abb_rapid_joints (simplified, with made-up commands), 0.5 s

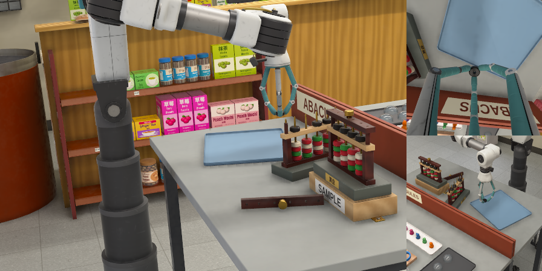R joints 72 10 -87 96 72 -91 13, 520 106 964, 1 0 -100, 30 95 0, 22, tips 0 -16 199, 15 9 199, -16 9 199. Torso joints 484. Base. Camera -76 -1769 1468, 18 95 -28, 98 -20 -8
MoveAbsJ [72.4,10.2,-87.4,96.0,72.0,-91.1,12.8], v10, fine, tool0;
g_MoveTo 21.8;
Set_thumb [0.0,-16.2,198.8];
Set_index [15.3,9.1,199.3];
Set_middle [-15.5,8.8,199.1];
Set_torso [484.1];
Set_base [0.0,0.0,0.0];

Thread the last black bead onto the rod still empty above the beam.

MoveAbsJ [75.0,26.7,-81.4,110.0,77.8,-96.4,23.9], v300, fine, tool0;
g_MoveTo 6.9;
Set_thumb [0.0,-3.3,194.9];
Set_index [-2.2,-1.1,192.8];
Set_middle [2.3,-1.2,192.2];
Set_torso [485.0];
Set_base [0.1,-0.1,0.0];
